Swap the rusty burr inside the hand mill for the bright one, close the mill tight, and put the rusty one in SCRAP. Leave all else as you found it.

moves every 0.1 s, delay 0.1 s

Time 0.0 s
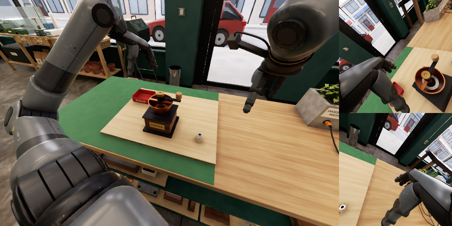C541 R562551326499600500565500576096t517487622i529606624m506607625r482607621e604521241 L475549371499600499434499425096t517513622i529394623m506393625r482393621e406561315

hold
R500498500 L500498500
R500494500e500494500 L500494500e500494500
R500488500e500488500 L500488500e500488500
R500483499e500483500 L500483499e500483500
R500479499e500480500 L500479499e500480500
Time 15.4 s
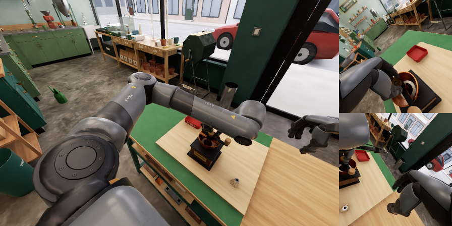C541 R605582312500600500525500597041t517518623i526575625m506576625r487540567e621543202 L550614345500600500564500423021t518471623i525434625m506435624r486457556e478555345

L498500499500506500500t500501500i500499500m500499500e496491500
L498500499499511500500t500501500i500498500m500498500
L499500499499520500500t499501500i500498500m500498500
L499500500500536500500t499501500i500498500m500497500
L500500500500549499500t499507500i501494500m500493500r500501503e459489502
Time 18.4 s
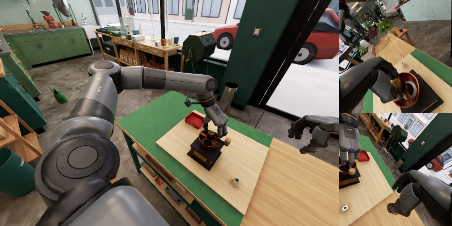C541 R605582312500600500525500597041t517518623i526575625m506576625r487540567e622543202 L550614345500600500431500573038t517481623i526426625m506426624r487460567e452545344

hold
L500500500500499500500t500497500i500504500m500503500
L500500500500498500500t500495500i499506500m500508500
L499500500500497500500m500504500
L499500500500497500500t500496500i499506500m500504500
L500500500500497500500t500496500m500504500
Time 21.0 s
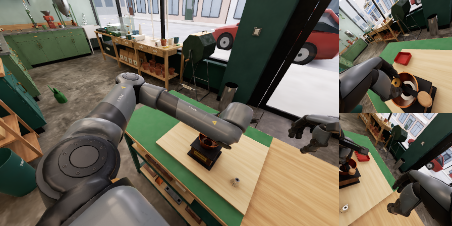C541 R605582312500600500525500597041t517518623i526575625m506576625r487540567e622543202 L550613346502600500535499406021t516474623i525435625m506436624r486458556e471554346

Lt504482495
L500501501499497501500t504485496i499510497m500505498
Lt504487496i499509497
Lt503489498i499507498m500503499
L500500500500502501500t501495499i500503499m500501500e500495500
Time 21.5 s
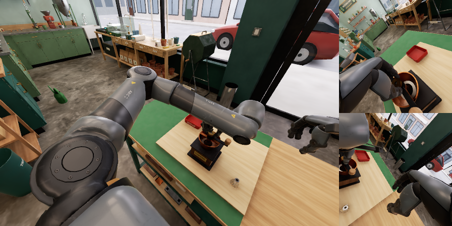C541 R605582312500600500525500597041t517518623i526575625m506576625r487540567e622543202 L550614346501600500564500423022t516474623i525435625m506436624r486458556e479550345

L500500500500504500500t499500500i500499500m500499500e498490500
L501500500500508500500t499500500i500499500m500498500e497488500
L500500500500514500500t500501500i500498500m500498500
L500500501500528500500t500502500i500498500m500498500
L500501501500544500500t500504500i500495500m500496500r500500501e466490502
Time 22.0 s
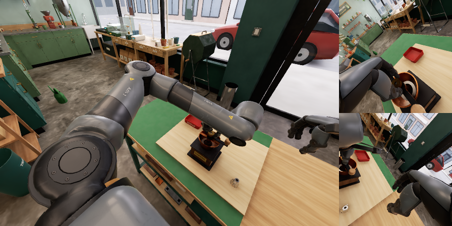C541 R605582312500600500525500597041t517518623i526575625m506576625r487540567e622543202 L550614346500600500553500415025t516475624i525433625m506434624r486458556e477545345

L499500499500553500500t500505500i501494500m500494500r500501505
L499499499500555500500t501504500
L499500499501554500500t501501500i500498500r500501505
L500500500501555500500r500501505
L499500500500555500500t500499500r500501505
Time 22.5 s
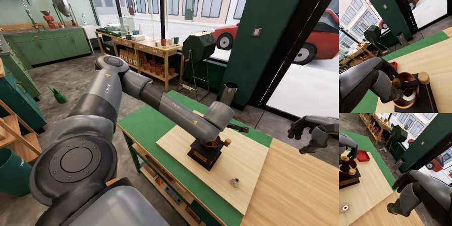C541 R605582312500600500525500597041t517518623i526575625m506576625r487540567e622543202 L550614346500600500462500408037t517480624i526427625m506427624r487459561e455542344

L499499500500554500500t500499500
L499499500500546499500r500500502
L500499500499538499500e494488495
L501500501499534500500
L501499501500533500500
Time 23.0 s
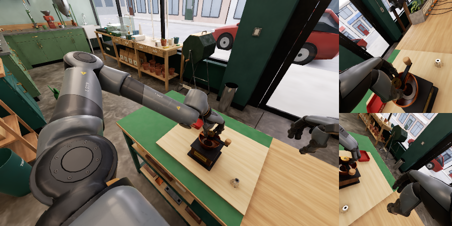C541 R605582312500600500525500597041t517518623i526575625m506576625r487540567e622543202 L550614345499600500403499475036t517479624i526427625m506427624r487460566e441537339

L500499501500531500500
L500499500500531500500
L500500499500532500500e512515507
L499500499500539500500e513527509
L499500499500545500500
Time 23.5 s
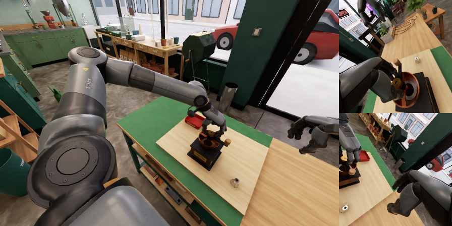C541 R605582312500600500525500597041t517518623i526575625m506576625r487540567e622543202 L550614346500600500406500535036t517479624i526427625m506427624r487460566e445536341

L500499499500532500500
L501500499500514500500
hold
hold
hold
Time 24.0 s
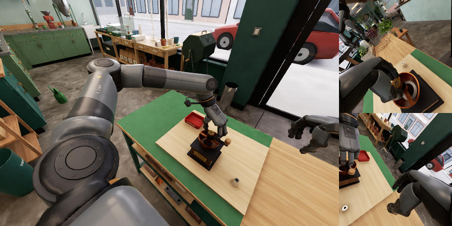C541 R605582312500600500525500597041t517518623i526575625m506576625r487540567e621543202 L550613345501600500432500573036t517479624i526427625m506427624r487460566e452543344

hold
L500500501500498500500t500495500i499506500m500503501
Lm500504501
L499500499500498501500t500495500i499507499m500504500
L499500499500497501500t500496500m500506500
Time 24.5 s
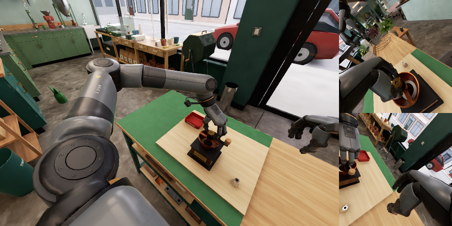C541 R605582312500600500525500597041t517518623i526575625m506576625r487540567e621543202 L550613346501600500430500572029t517476624i525431625m506429625r487460566e452543344

L500500500500497500500t501494499i500505499m500503499
L500500500500496500500t502479494i499511497m500509497r500500498
L500500500500492500500t504467486i499517494m500514493r500500497
L500499500500488499500t505465485i498519493m500515493
L501499500500477500500t504471489i499517495m500513495r500500497e486490495
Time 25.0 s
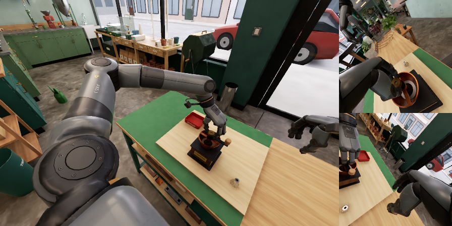C541 R605582312500600500525500597041t517518623i526575625m506576625r487540567e622543202 L549614346500600500424500565021t516472623i525434624m506435624r487459565e450542343

L501500500500466500500t503477492i499515496m500510496r500500497e482482492
L501500500500463500500t503478493i499514496m500509497
L501500500500465500500t503479493i499513496r500500497
L501500501500466499500t503480493m500508497
L501500501500466499500t503482495i499511497m500507498r500499497
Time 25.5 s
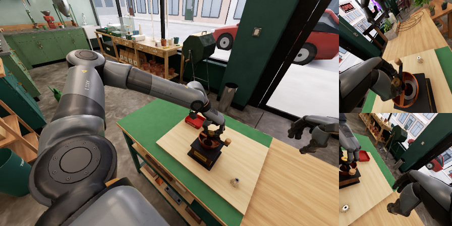C541 R605582312500600500525500597041t517518623i526575625m506576625r487540567e622543202 L550614346499600500401499513021t516472623i525434625m506435624r487459561e442536340

L501500500500465500500t502483495m500505498e497505500
L501500500500461500500r500499498
L501500501500457499500r500499498
L501500501500452499500t503482495m500507498r500499499
L501500501500448499500t503479493i499513496m500508497e532510512
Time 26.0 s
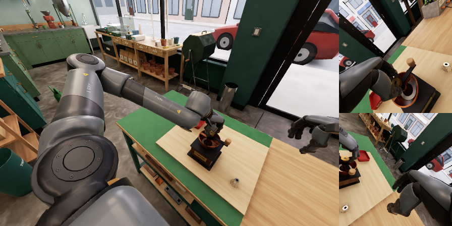C541 R605582312500600500525500597041t517518623i526575625m506576625r487540567e622543202 L550614345499600500417499445022t516473623i525434625m506435624r487458557e442540340

L501500502500446500500t503478493
L501500502500445500500e551509509
L500500502500445500500
L500500502499446501500t504478493
L500501501499446501500e548498498
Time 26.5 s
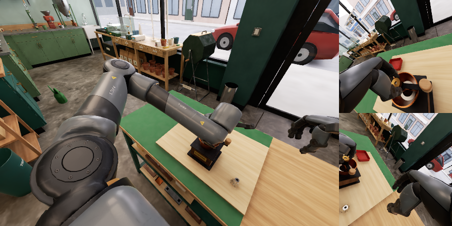C541 R605582312500600500525500597041t517518623i526575625m506576625r487540567e622543203 L550613346501600500504500400021t516473623i525435625m506435624r486458557e464545346

L500501501499452501500e541484495
L500500501499473501500t504479494i499511497m500507498
L500500500500491501500
hold
Lt503481495m500506498
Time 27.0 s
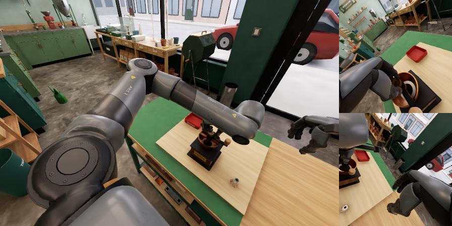C541 R605583312500600500525500597041t517518623i526575625m506576625r487540567e621543202 L550614346500600501564501423021t516473623i525435625m506435624r486458557e480544345

Lt502489497i499506498m500503499e501494499
L500501501499502500500t500497500i500501500m500501500
L500501501499506500500t500501500i500499500m500499500e499492499
L500500501500511500500t500501500i500498500m500498500e496488499
L500500500500519500500t500501500i500498500m500498500
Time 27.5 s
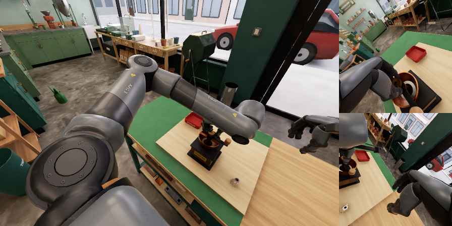C541 R605582312500600500525500597041t517518623i526575625m506576625r487540567e622543202 L550613346500600500560500420024t516475624i525434625m506435624r486458557e480541344

L500500500500535500500t500501500i500497500m500497500
L499500500500548500500t500504500i501494500m500494500r500501502
L498500499500554500500t500504500r500501505
L499500499500555500500t500504500i500497500r500501505
L500500500500554500500t500501500r500501506e450495493
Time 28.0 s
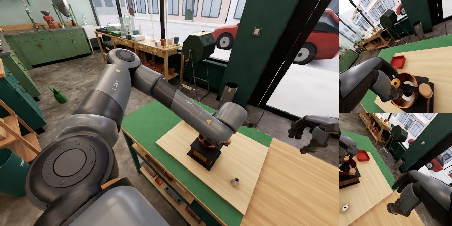C541 R605582312500600500525500597041t517518623i526575625m506576625r487540567e621543202 L550613346500600500494500400034t516478624i526428625m506428624r487458559e464537344

L500500500500554499500r500501505
L500499499500555499500r500501504
L499499499500552499500e474490489
L499499500500543499500r500500501
L500499501500534499500r500500501
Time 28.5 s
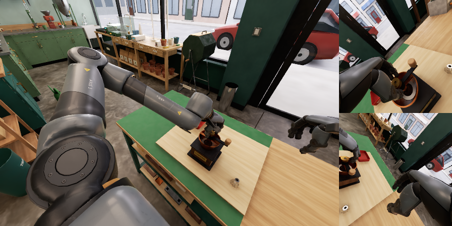C541 R605582312500600500525500597041t517518623i526575625m506576625r487540567e622543202 L550614345499600500411499454036t516480624i526427625m506427624r487460566e443534339

L501499501500531500500
L501499501500530500500
L500499501500529500500
L500500500500528500500e508507505
L500500499500529500500e507520508
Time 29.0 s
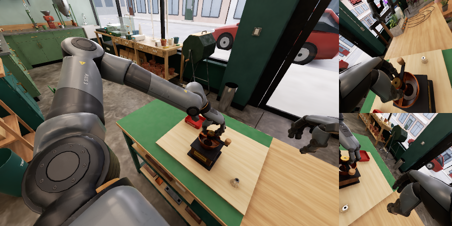C541 R605582312500600500525500597041t517518623i526575625m506576625r487540567e622543202 L550613346500600500401500513036t516480624i526427625m506427624r487460567e445529339

L499501499500537501500e512531511
L499500499500545500500
L500500499500534499500
L501499499500514500500
L500499499500503501500
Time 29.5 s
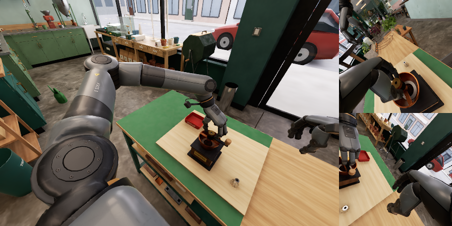C541 R605582312500600500525500597041t517518623i526575625m506576625r487540567e622543202 L550614345501600500429501570036t516480624i526427625m506427624r487460567e452541343

hold
hold
L499501501500500500500
Lt500496500i500504500m500503500
L500500500500499500500t500494500i499505500m500504500
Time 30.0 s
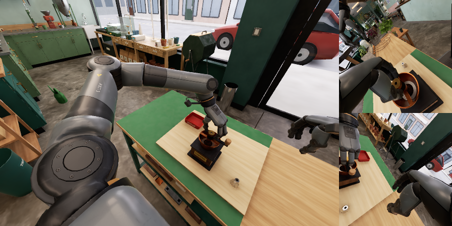C541 R605582312500600500525500597041t517518623i526575625m506576625r487540567e622543202 L550613345500600500431500572036t516480624i526427625m506427624r487460567e453542344

L500499500500498500500i499506500m500504500
L499500500500498500500t500495500i500505500m500504500
L500500499500497500500t500501500m500504501
L500500499500496500500t501491498i500505499m500503499r500500499
L500500500500495500500t503476492i499512496m500509496r500500497
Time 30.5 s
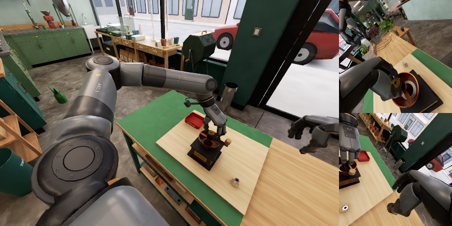C541 R605582312500600500525500597041t517518623i526575625m506576625r487540567e622543202 L550614346500600500428500570026t516475624i525433625m506433625r487460567e452541344

L500500500500492500500t505464486i499517494m500514493
L500499500500487500500t505467487m500513494r500500497
L501499500500476500500t505471490m500511496r500500497
L501499500501466500500t505479493i499513496m500508497r500500497e483483492
L500499500501463500500m500506498r500500497
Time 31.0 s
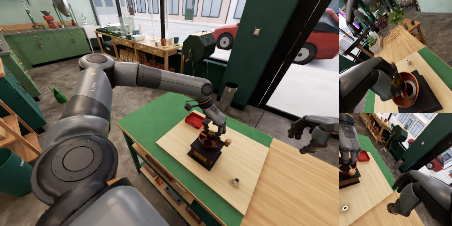C541 R605582312500600500525500597041t517518623i526575625m506576625r487540567e622543202 L550614346500600500414500550021t515472623i525434625m506436623r487460563e448539342

L500500500500466500500t504479494i499512497r500500497
L501500500499468499500
L501499499499468499500t504480494r500499497e493500497
L501500499500465500500t504481495i499511497m500505499
L501500500500462500500t503484496i499510497m500504499
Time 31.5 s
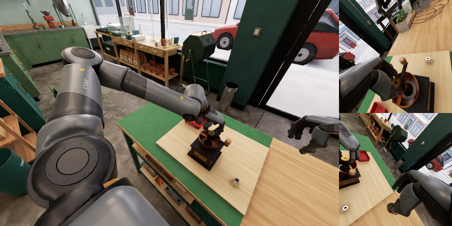C541 R605582312500600500525500597041t517518623i526575625m506576625r487540567e622543202 L550614345500600500401500488022t516473623i525434625m506435624r487460559e441534339

L501500500500459499500t503485496r500499499
L501500501500454500500t503486497i499508498m500504499r500498499e519510509
L501500501500448500500t504487497m500503499
L501500501500445500500e543508512
L501501502500445500500t503487497i499507498
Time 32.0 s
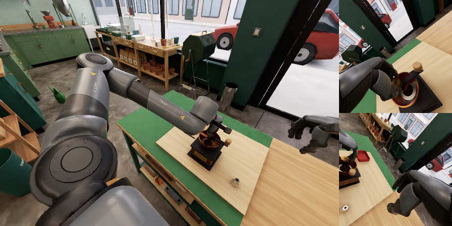C541 R605582312500600500525500597041t517518623i526575625m506576625r487540567e622543202 L550613345500600499442500418022t516473624i525434625m506435624r486457556e449540342

L501501502500445501500m500502499e553506506
L500500502500444501500
L500501502500445502500
L500501501499450502500t504485496i499508498m500503499e541501496
L499500500499470501500t504484496m500504499
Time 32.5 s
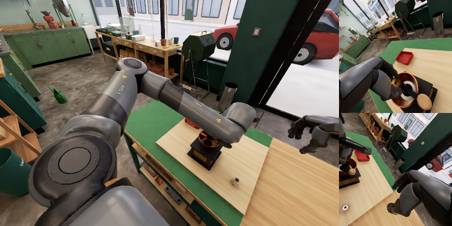C541 R605582312500600500525500597041t517518623i526575625m506576625r487540567e622543203 L550613346501600500541500409022t516474624i525435625m506434624r486457556e474544345

L499500500500490501500t504483495i499508498m500505499
Lt504482495i499509497m500506498
hold
Lt502487497i499506498m500504499e502496499
L499500500499502500500t500496499i500502500m500501500
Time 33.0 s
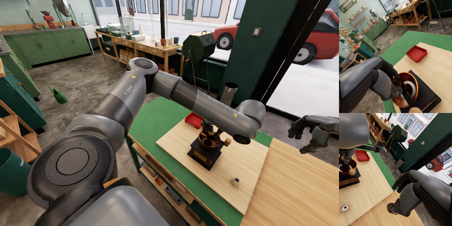C541 R605582312500600500525500597041t517518623i526575625m506576625r487540567e622543202 L550613346500600501564500423021t517473624i525435624m506435624r486457556e480543344

L499500500499505500500t500501500i500499500m500499500e499491499
L499500501500510500500t500501500i500499500m500498500e496487499
L500500501500518500500t500502500i500498500m500497500
L500500500500534500500t500502500i500497500m500497500
L499500499500548500500t499504500i501494500m500495500r500501502
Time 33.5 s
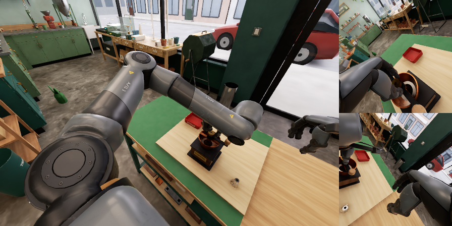C541 R605582312500600500525500597041t517518623i526575625m506576625r487540567e621543202 L550613346500600500550500414026t517476624i525433625m506432624r486457556e478539344

L498500499501553500500t500504500r500502506
L499499500501555500500t500502500r500503506
L500500499500556500500r500502506
L500500499500555500500r500501505e452495490
L500499499500554499500r500500504
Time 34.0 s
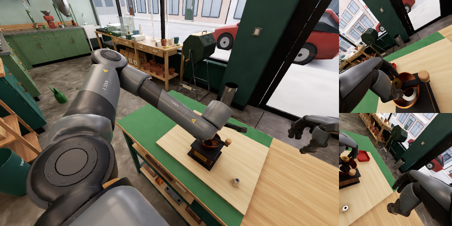C541 R605582312500600500525500597041t517518623i526575625m506576625r487540567e622543202 L550613346499600500456499410035t517479624i526428625m506428624r487460562e454537343

L500499499500552499500
L500499500500544499500e486489492
L500499501500536499500
L501499501500532499500
L500499501500530500500
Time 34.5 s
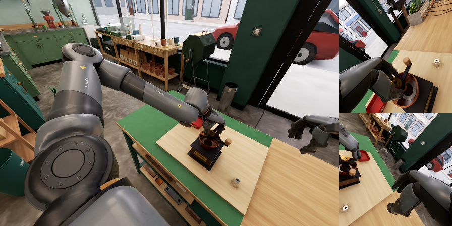C541 R605582312500600500525500597041t517518623i526575625m506576625r487540567e622543202 L550613345499600500402499478035t517479624i526427625m506428624r487460566e442532338

L500499501501530500500
L500500500500529500500e508507505
L499500499500530501500e507519508
L499500499500538501500e513529511
L499500499500545500500
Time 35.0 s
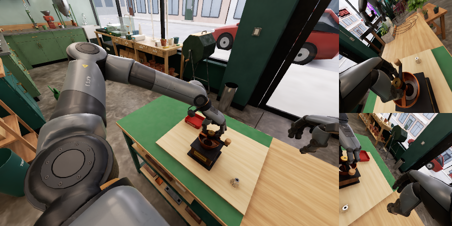C541 R605582312500600500525500597041t517518623i526575625m506576625r487540567e622543202 L550613346500600501406500533035t517479624i526427625m506427624r487460566e446533340

L500500499499534500500
L501500499500515500500
L500500499500503500500
hold
Lt500498500i500501500
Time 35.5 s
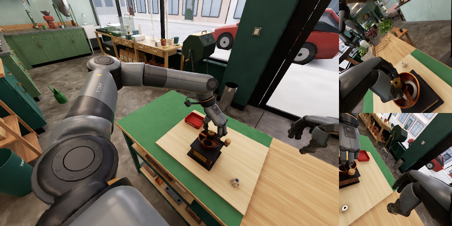C541 R605582312500600500525500597041t517518623i526575625m506576625r487540567e621543202 L550613345500600500431501573035t517479624i526427625m506427624r487460566e453541344

Lt500494500i500505500m500504501
L500500501500498500500
L500500500500497500500t500495500i500505500m500504500
L500500499501498500500t500499500i500501500m500501500
L500500499500497500500t501487497i500506499m500506498r500500499
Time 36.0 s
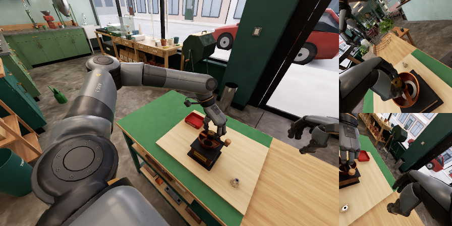C541 R605582312500600500525500597041t517518623i526575625m506576625r487540567e621543202 L549613346500600500429501571026t517475624i525432625m506431625r487460566e452541343

L500500499500496500500t503475491i499512496m500511495r500500497
L500500500500494500500t502478493i499510497m500509496
L501499499500490500500t503478493i499510497m500508497r500500497
L501499499500481500500t503476491i499512496m500509496r500500497
L502499500500470500500t504472489i499514496m500511496r500500497e484486493
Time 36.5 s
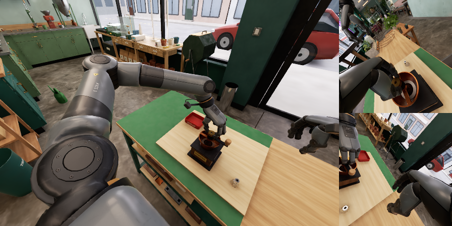C541 R605582312500600500525500597041t517518623i526575625m506576625r487540567e622543202 L549614345500600500422500563021t516472623i525434624m506435623r487460563e450540343

L501499500500464500500t504476492i499512497m500509497r500500497
L501499500500465500500t504473490i499513496m500510496r500500497
L502499500500466499500t504472489i499515495m500511495
L502500500500468499500t504473490i499514496m500510496r500499498e491496496
L501500500500467500500t504475491i499512496m500509497
